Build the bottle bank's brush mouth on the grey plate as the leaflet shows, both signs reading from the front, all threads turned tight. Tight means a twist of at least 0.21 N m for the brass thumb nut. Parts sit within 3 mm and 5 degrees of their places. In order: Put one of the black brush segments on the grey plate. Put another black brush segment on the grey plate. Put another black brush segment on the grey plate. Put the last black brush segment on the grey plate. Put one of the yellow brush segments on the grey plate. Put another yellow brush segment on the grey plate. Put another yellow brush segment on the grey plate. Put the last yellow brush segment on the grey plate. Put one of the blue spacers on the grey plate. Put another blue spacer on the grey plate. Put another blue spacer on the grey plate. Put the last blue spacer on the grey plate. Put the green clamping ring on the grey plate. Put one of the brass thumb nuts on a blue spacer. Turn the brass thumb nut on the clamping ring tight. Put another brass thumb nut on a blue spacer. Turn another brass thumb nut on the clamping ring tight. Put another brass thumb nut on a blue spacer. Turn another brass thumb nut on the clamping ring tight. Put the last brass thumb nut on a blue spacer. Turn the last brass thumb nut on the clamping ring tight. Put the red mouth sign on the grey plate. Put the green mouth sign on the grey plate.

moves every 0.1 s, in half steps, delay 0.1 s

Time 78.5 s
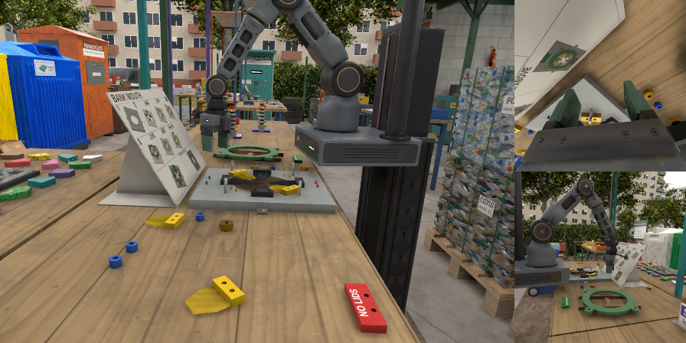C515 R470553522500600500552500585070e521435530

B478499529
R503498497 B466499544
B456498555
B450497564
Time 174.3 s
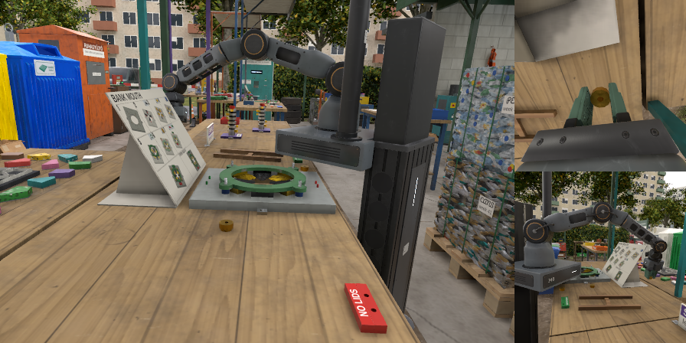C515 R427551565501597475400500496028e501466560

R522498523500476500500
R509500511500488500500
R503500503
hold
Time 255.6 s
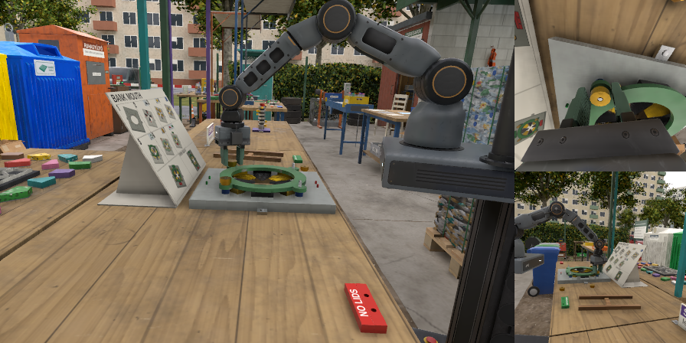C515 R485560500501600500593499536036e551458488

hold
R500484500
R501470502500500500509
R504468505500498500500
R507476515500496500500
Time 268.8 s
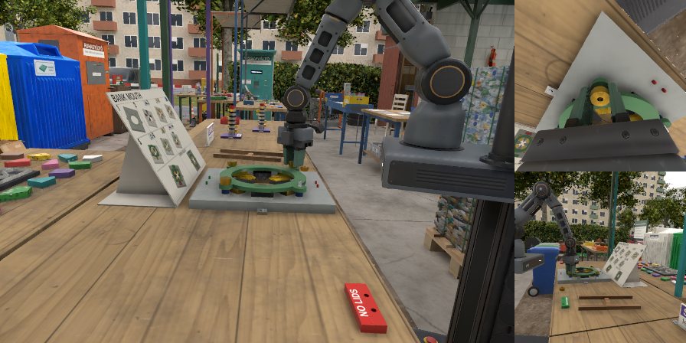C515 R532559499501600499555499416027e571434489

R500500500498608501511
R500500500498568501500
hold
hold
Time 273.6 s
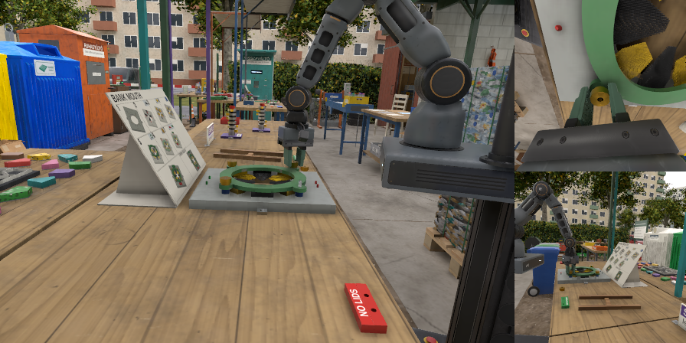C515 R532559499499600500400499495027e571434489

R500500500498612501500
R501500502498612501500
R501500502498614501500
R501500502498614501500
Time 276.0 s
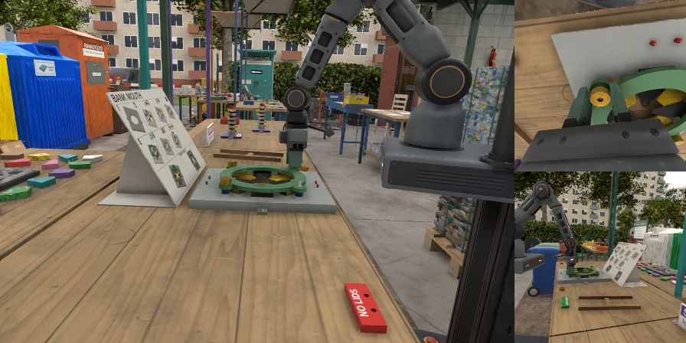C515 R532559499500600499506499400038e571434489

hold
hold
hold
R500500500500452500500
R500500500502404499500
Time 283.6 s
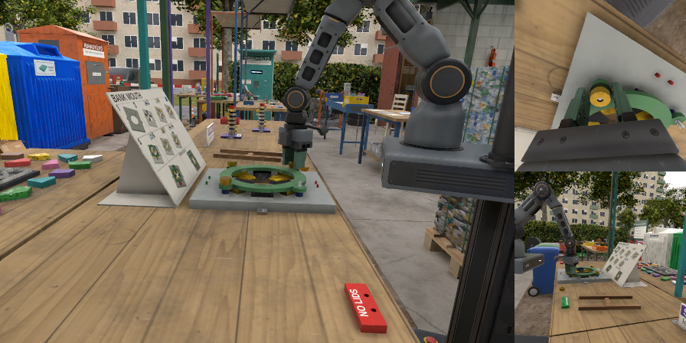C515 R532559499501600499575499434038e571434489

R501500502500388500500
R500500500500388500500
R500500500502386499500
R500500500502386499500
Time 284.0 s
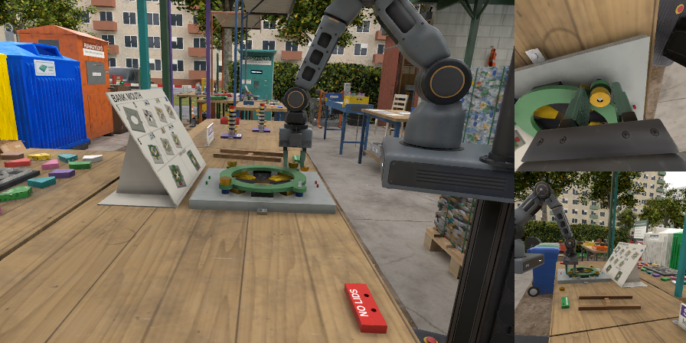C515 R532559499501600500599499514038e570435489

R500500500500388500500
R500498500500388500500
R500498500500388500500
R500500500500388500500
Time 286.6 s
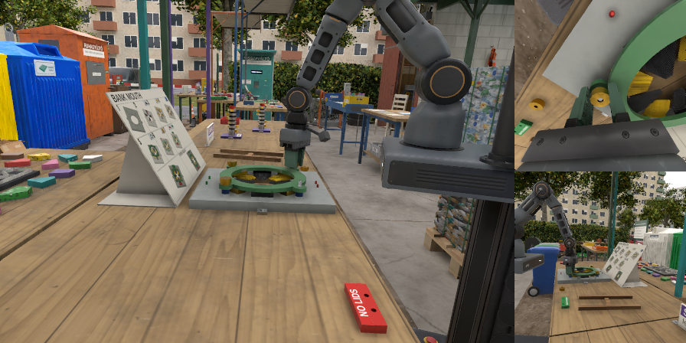C515 R532559499499600500438499422027e571434489

R498500501498612501500
R498500501498612501500
R501500502498612501500
R501500502498614501500
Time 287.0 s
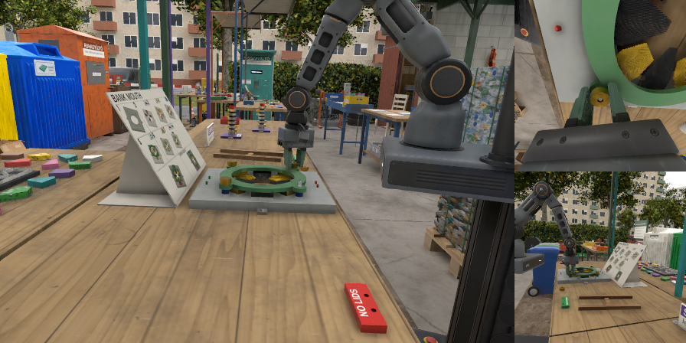C515 R532559499499600501400499494027e571434489

R501500502498614501500
R501500502498614501500
R501500502498614501500
R501500502498614501500
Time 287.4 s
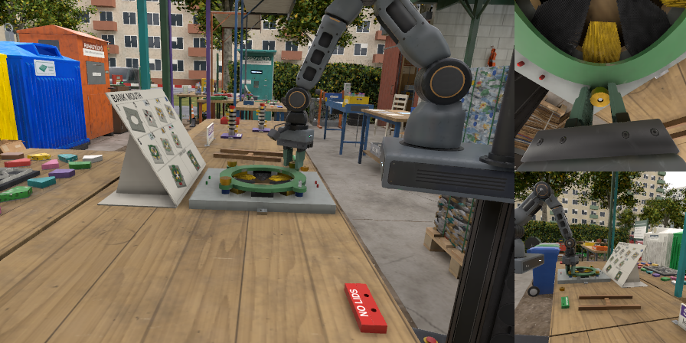C515 R531560499500600501431499572027e571434488

R501500502498612501500
R501500502498612501500
R503500500498614501500
R503500500498614501500
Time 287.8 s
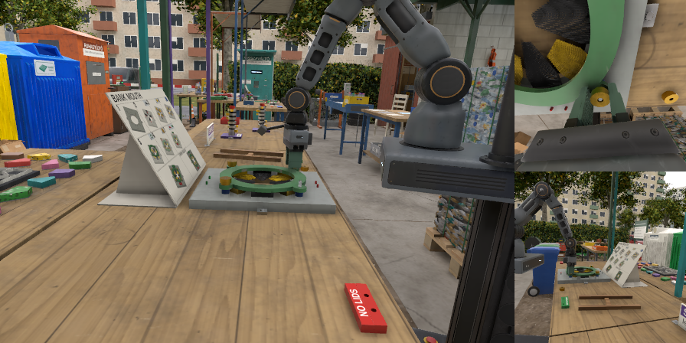C515 R531560499500600501520499598027e570434488

R503500500497614500500
R503500500497612500500
R503500500498612501500
R502500499498614501500
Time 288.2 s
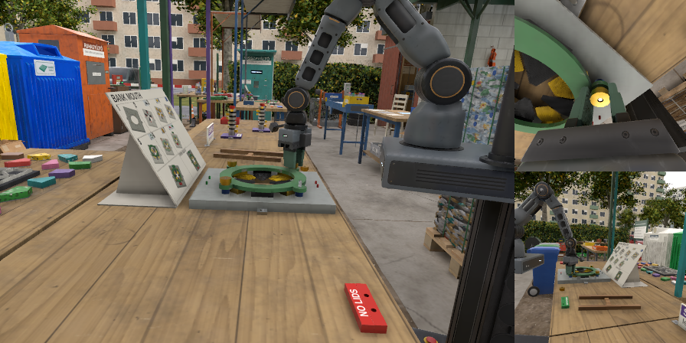C515 R531560499501600501587499549027e570435489

R502500499498614501500
R502500499498614501500
R502500499498614501500
R502500499498612501500
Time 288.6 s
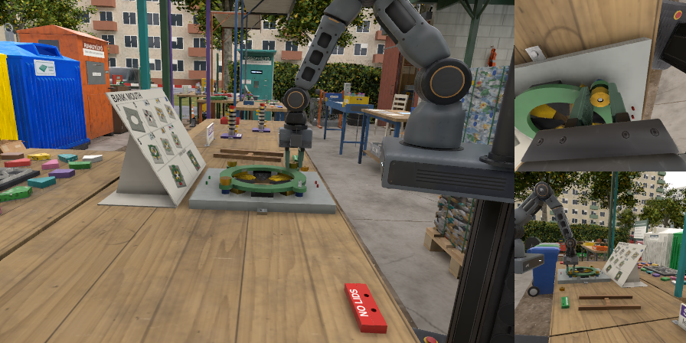C515 R532560499502600500597499475027e570435489

R502500499498612501500
R500500500498612501500
R500500500498612501500
R500500500498606501511
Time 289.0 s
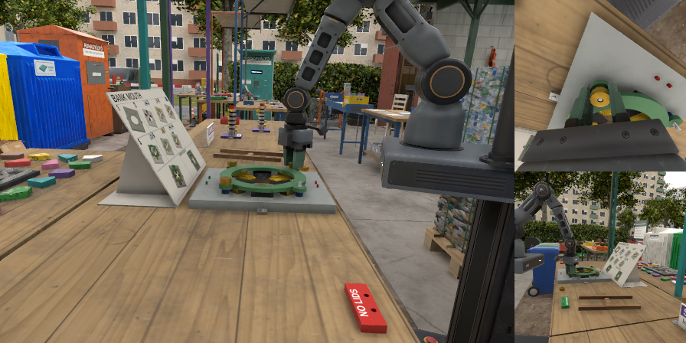C515 R532560499501600499545499411027e570435489

R500500500498566501500
R500500500498522501500
hold
hold
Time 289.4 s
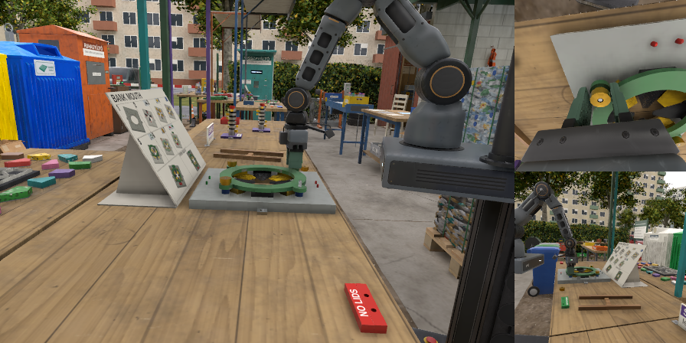C515 R532560499500600499506499400038e571435489

R499500498500500500500
hold
hold
hold
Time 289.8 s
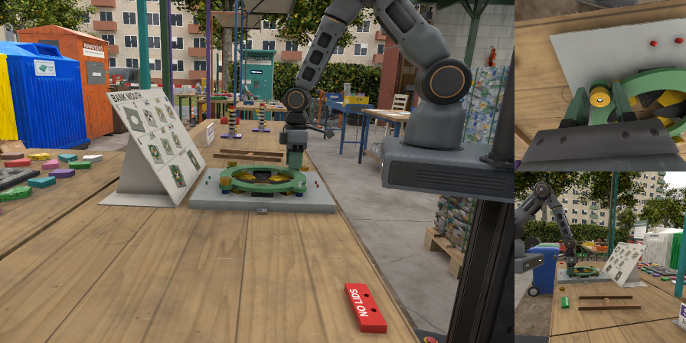C515 R532560499500600499506499400038e570435489

R500500500500452500500
R500500500500404500500
R501500502501390502500
R501498502501388502500
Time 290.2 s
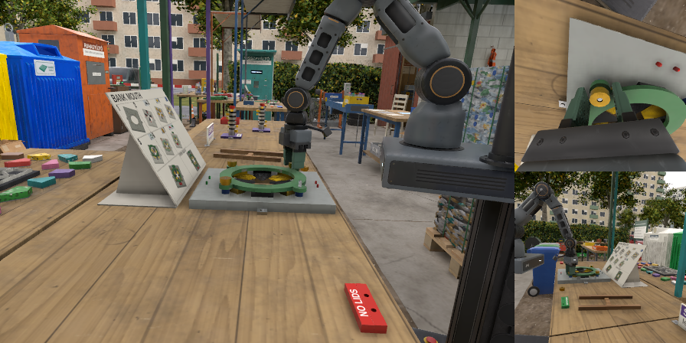C515 R532560499500600499567499426038e570435489

R500498500502386499500
R500500500502388499500
R500500500500388500500
R500500500500388500500
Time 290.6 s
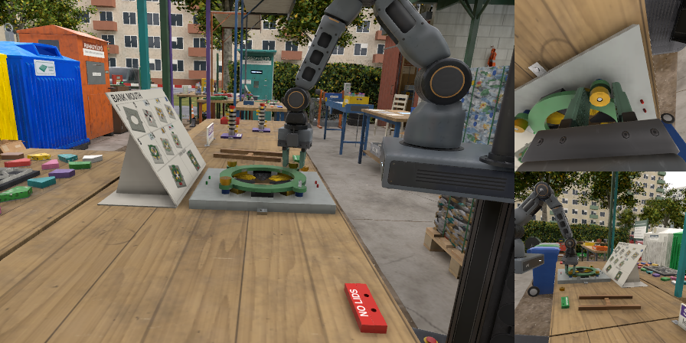C515 R532560499501600500600499503038e570435489

R500500500500388500500
R500500500502386499500
R501500502502388499500
R498500501500388500500
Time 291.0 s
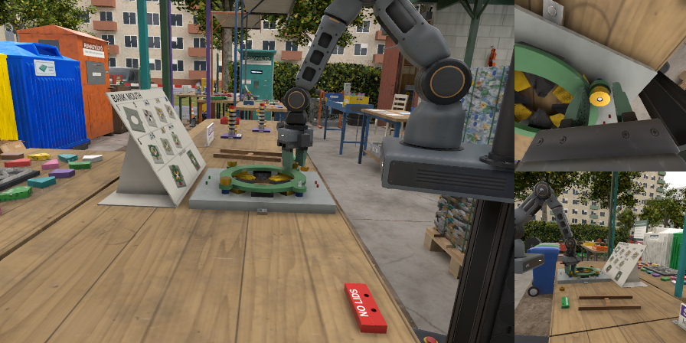C515 R532560499501600501571499570038e570435489

R498500501500388500500
R500500500500386500500
R500500500500388500500
R500500500501388502500
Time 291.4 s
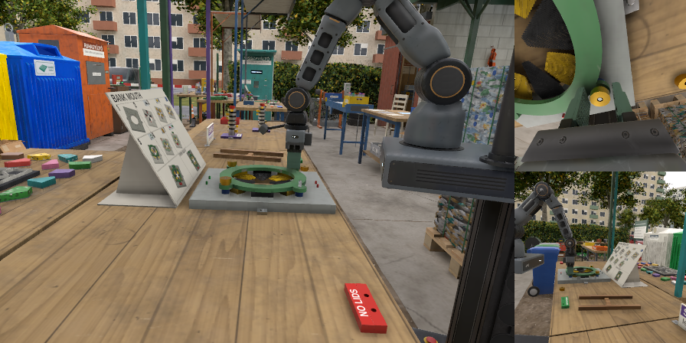C515 R532560499500600501493499600038e570434489

R500500500501388502500
R500500500502386499500
R500500500502386499500
R500500500500386500500
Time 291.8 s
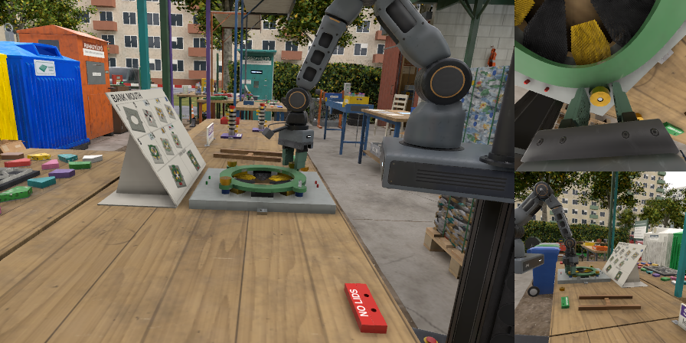C515 R532560499499600501420499559038e571434489

R500500500500388500500
R500500500501388502500
R500500500501388502500
R500498500502386499500
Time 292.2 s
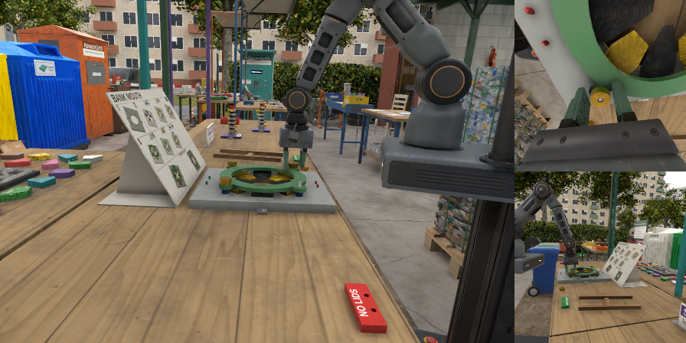C515 R532560499499600500402499478038e571434489

R500498500502388499500
R500500500500396500481
R500500500500434500500
hold
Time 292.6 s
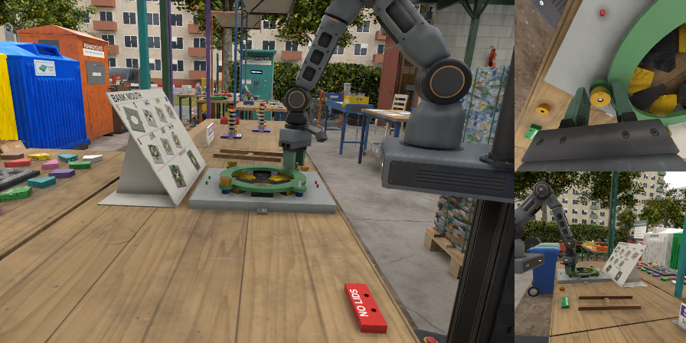C515 R532560499500600499440499420038e571434489

hold
hold
hold
hold
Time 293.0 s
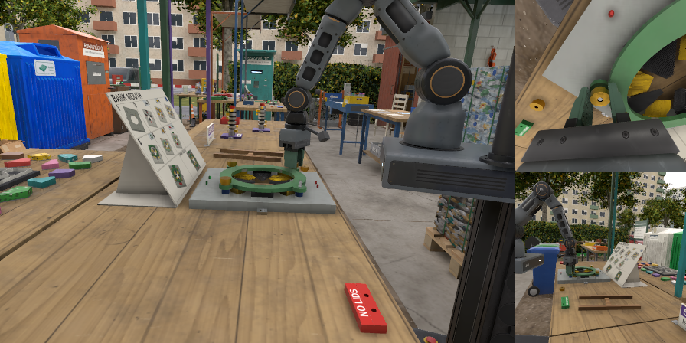C515 R532560499500600499441499419027e571434489

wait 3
R500500500500546500500
R500500500498594501500
R500500500498612501500
R500500500498612501500
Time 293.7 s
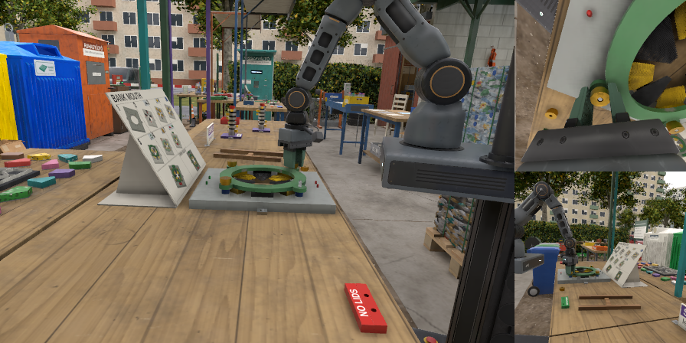C515 R532560499499600500412499453027e571434489

R500500500498612501500
R500500500498612501500
R501500502498612501500
R501500502498612501500
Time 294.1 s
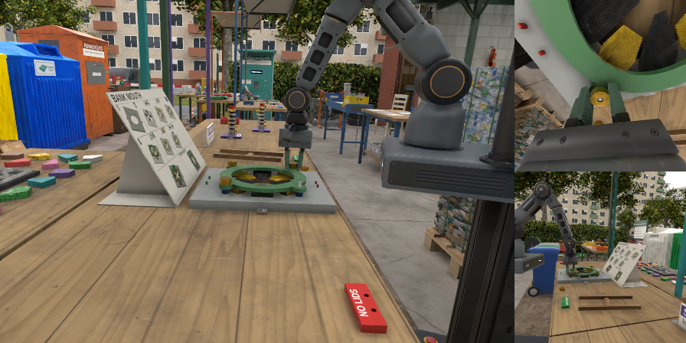C515 R531560499500600501411499546027e571434489

R501500502498612501500
R501500502500612500500
R501500502500612500500
R501500502500612500500
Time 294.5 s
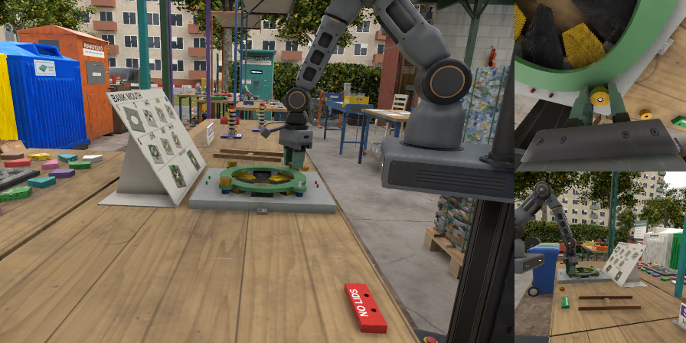C515 R531560499500600501476499597027e570434488

R501500502498612501500
R501500502498612501500
R503500500498614501500
R503500500498606501500
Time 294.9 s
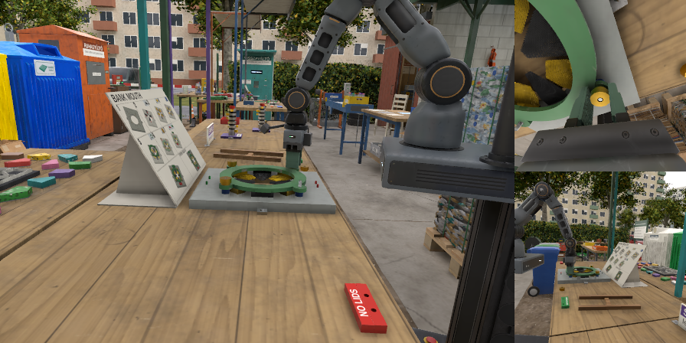C515 R531560499501600501549499587027e570435489

R502500499498576501500
R502500499498544501500
R502500499498528501500
R503500500500526500500
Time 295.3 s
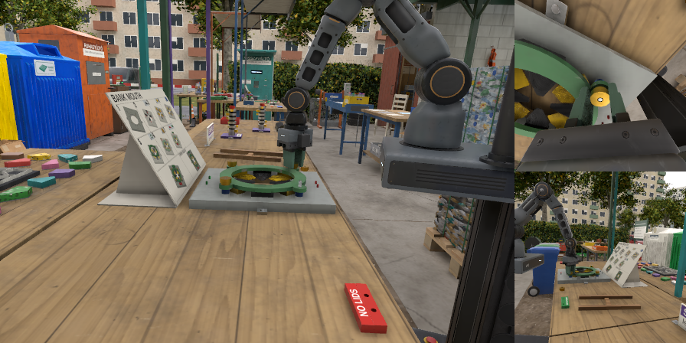C515 R532560499501600501585499553027e570435489

R503500500500526500500
R503500500498524501500
R503500500498524501500
R502500499500526500500
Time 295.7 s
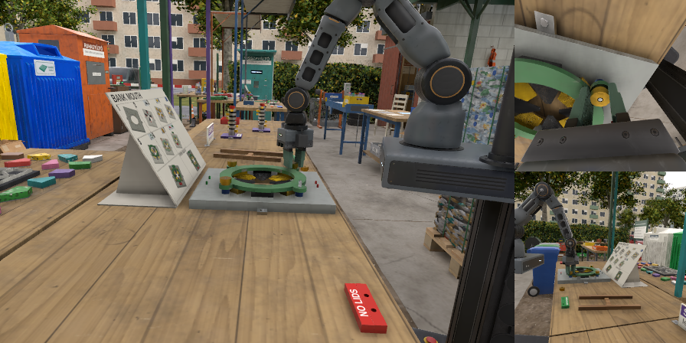C515 R532560499501600501594499535027e570435489

R502500499500526500500
R502500499500524500500
R502500499500524500500
R502500499498526501500
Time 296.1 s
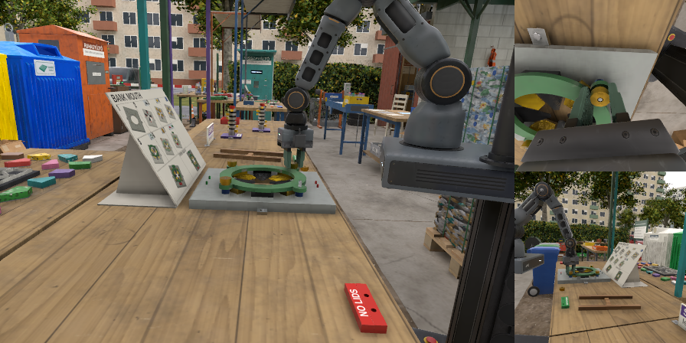C515 R532560499501600501599499516027e570435489

R502500499498526501500
R502500499500526500500
R502500499500526500500
R502500499500526500500
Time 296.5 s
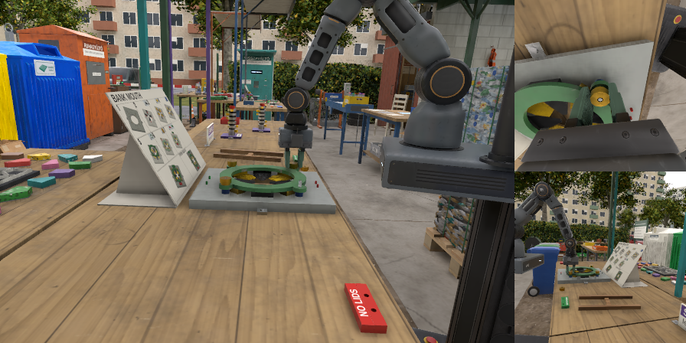C515 R532560499501600500600499497027e570435489

R502500499498526501500
R502500499498526501500
R500500500500494500500
hold
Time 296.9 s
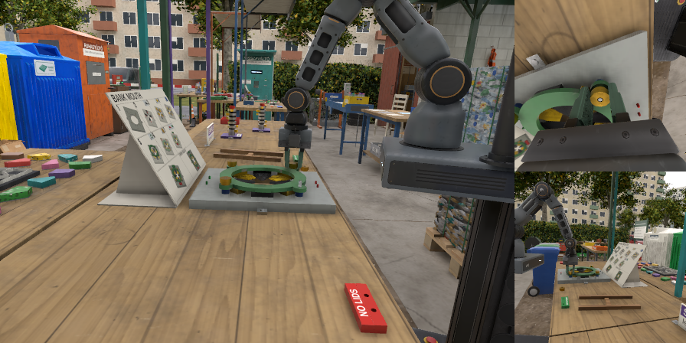C515 R532560499501600500598499482027e570435489

hold
hold
hold
R500500500500502500500
R500500500500508500500
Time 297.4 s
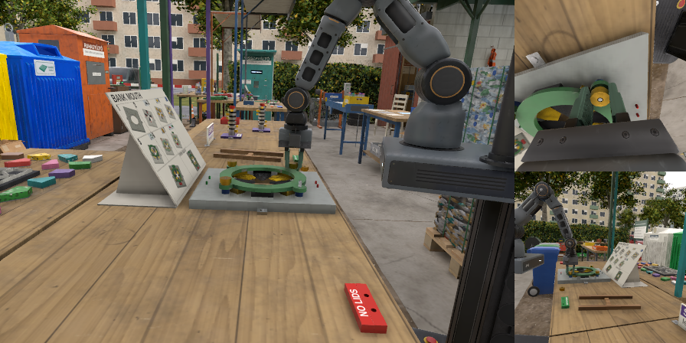C515 R532560499501600500599499487027e570435489

R500500500500514500500
R500500500500516500500
R500500500500512500500
R500500500500508500510
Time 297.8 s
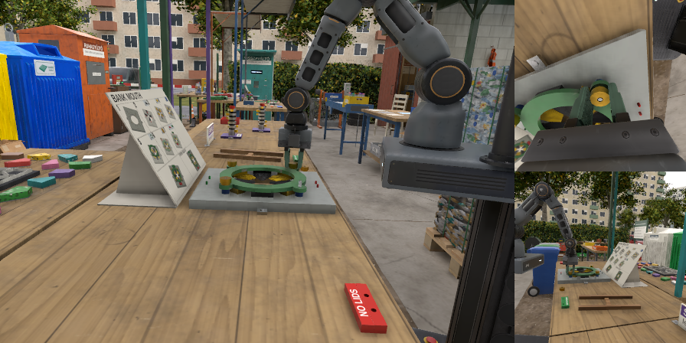C515 R532560499501600500598499480027e570435489

R500500500500506500509
hold
hold
hold
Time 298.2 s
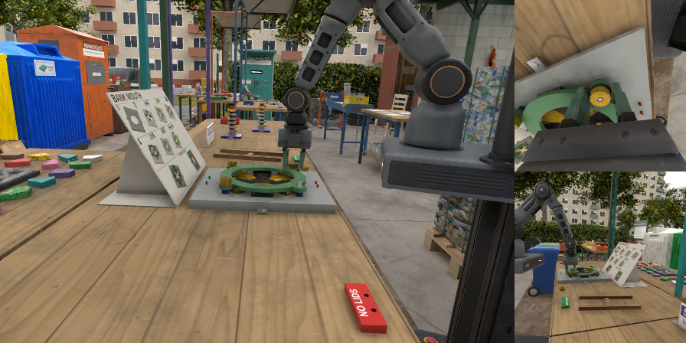C515 R532560499501600500598499478036e570435489

hold
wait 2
R500482500
R501468502500498500509
R504468507500494500500
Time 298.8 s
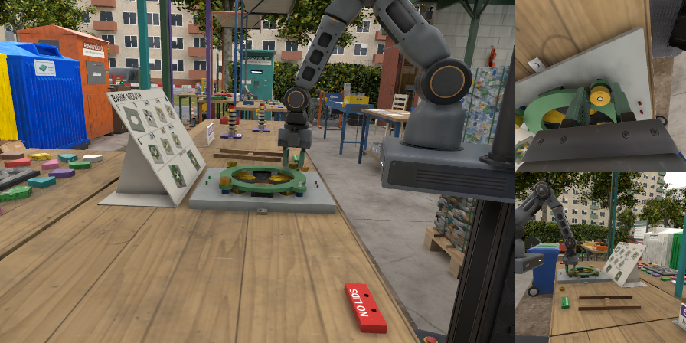C515 R531557499501600500597499478036e573433488

R507476518500488500500
R518486545502468499500
R528496576502446499500
R539500604500426500500
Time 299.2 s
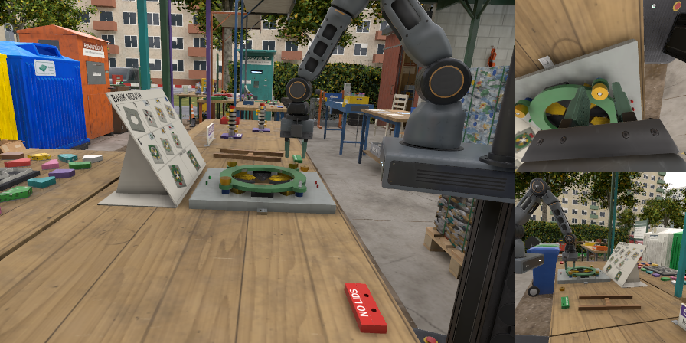C515 R534553506501600501600499496045e577431492

R545502617500414500500
R545508614502416499500
R539518601502426499500
R526536570502448499500
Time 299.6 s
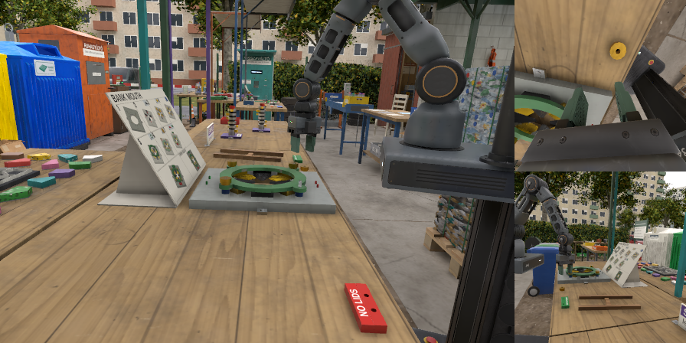C515 R544555533500600500581500559045e581433505

R514550541503470500500
R504542517503486500500
R501526504
R500512500
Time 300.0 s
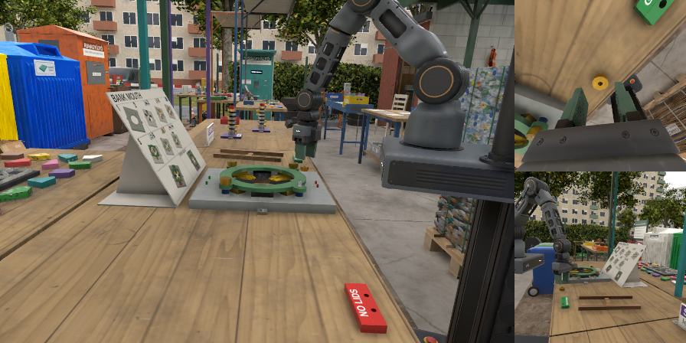C515 R546563538500600501571499570045e578439512

R500506500
hold
hold
R500500500
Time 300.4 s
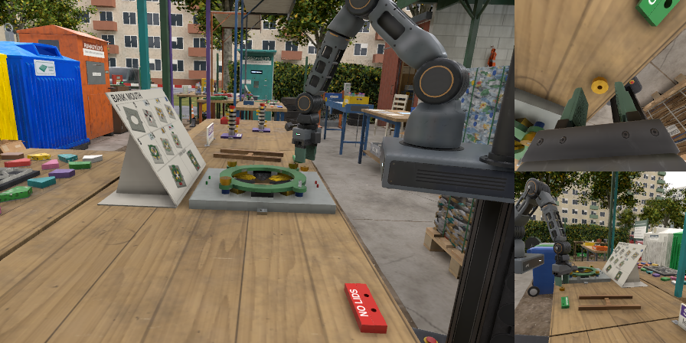C515 R546564538500600501572499570045e577439512

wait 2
R502508499
R500518497
R500526497
R500530500
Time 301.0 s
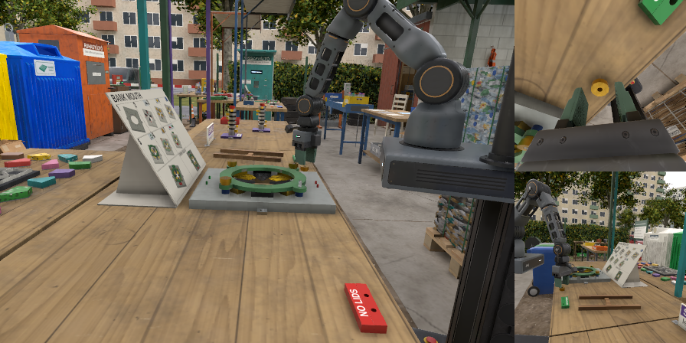C515 R546568538500600501572499570045e575441513

R500526500
R500518500
hold
hold
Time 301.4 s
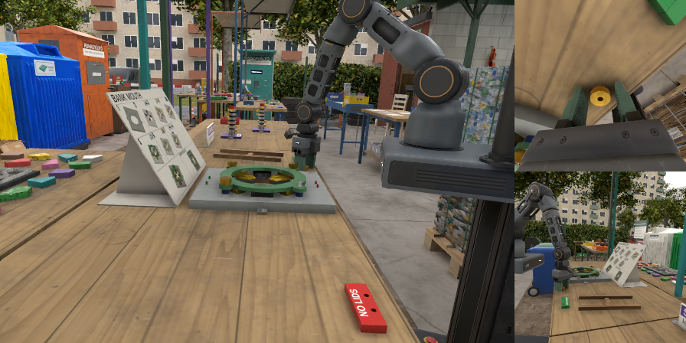C515 R546572538500600501572499570045e574444515

R500500500500500500474
hold
hold
hold
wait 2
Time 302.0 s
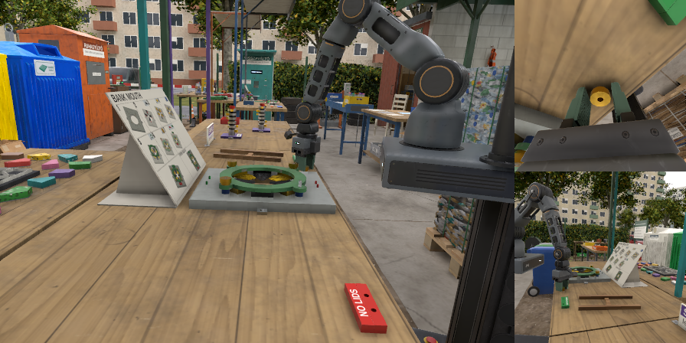C515 R546572538500600501572499570029e574444515

hold
hold
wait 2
R502484499
R500462497500498500500
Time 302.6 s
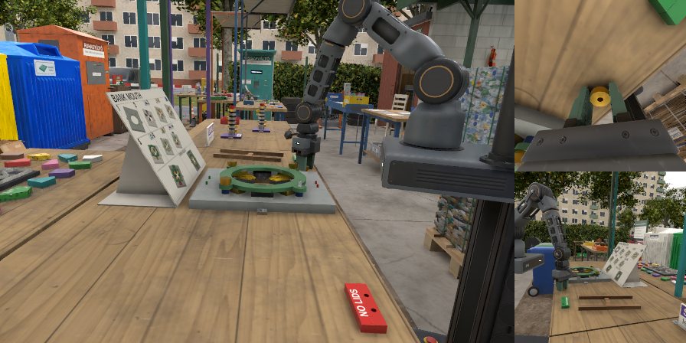C515 R546571538500600501572499570029e574443514

R498432486500486500500
R495412470500472500500
R490422445499450498500
R485448421499428498500
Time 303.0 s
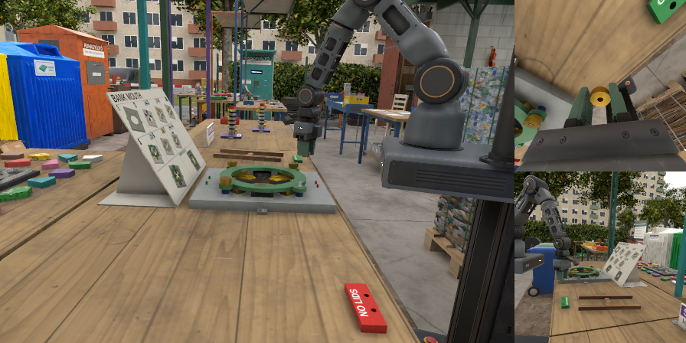C515 R545554531500600501554499584029e581432504

R479474402499412498500
R479492389500406500500
R479500386498404501500
R478502385497402500500
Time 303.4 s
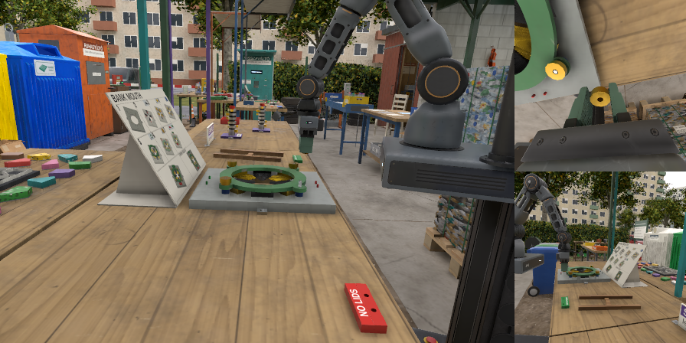C515 R541551508500600501488499599029e581427491

R478502385499402498500
R478500382500402500500
R478500382500402500500
R478500385499402498500
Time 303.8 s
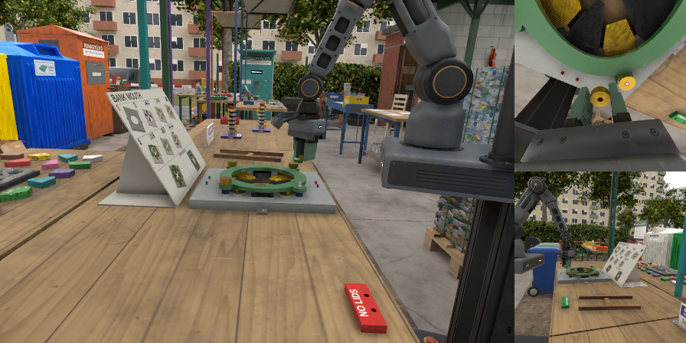C515 R536551479500600501418500557029e579427479

R476500386499402498500
R479502389498406501500
R482504405498416501500
R486504425499430498500
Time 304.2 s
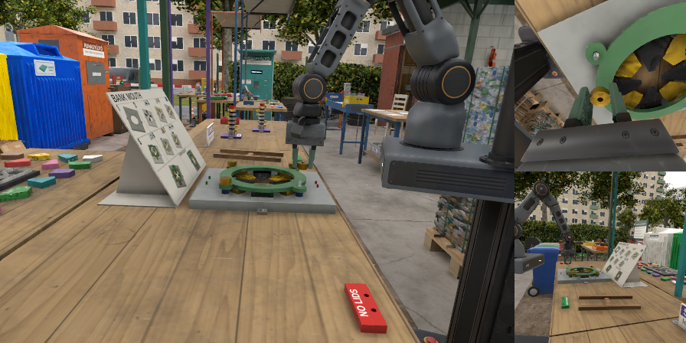C515 R532551459500600501400500500029e577429468

R490506451499452498500
R494510474500474500500
R497508490
R499504498498498501500
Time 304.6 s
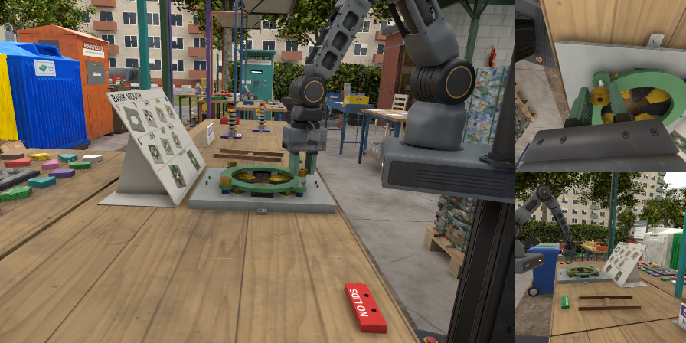C515 R531553452500600501403501476029e575431464

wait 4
R500500500
hold
hold
R500500500
R500504500
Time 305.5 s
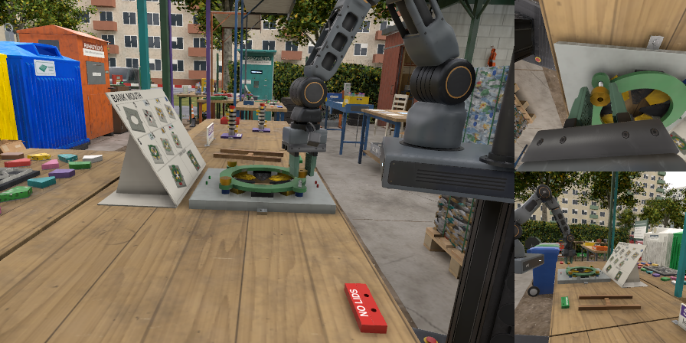C515 R531553452500600500403500476029e575431464

R497508500
R497508500
R498508501
R501510502
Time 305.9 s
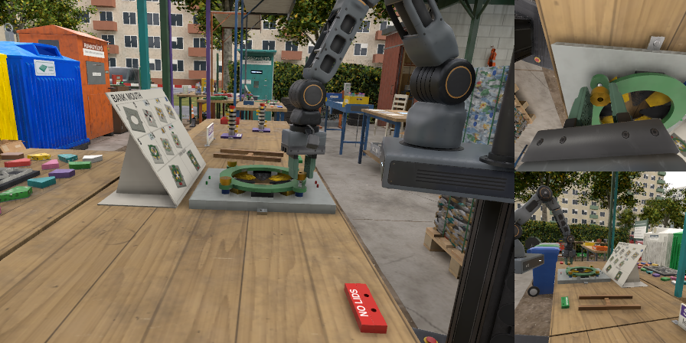C515 R530555452500600500403500476029e573432463

R501510502
R500508500
R500506500
R500508500
